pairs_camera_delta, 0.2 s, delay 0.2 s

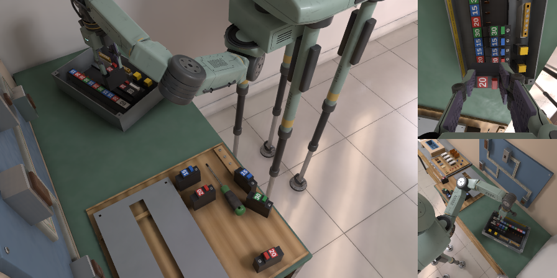R -319 -238 1095, 2 61 80, 67 -60 44, 39. Base. Camera 923, -1 -60 -80

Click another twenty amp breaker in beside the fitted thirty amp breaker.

position x=-58 y=-58 z=+50 rotation rx=+0.2 ry=-2.6 rz=-2.7 grip=-9 | base forward=+0 left=+0 turn_left=+0.0
